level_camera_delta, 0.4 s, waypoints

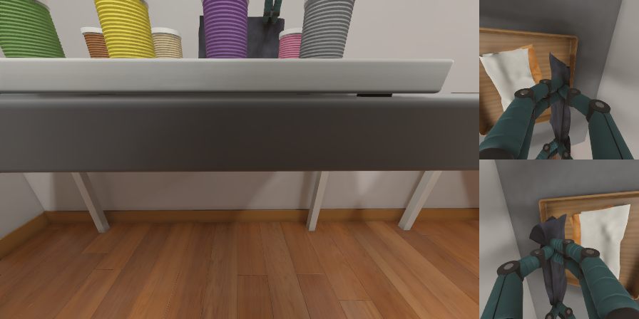R 80 -180 526, 1 95 30, 1 30 -95, 0, tips 0 -17 143, 12 -5 144, -12 -5 144. L -70 -185 530, 1 96 30, 0 -30 96, 0, tips 0 8 146, 12 -2 147, -12 -2 146. Base. Head 0 23. Camera 3, 0 39 92, 100 0 0

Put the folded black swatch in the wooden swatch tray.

R498576513504499500500t500514494i500490494m500490494 L496575513505498499501t500480489i500516491m500514493 B500500500
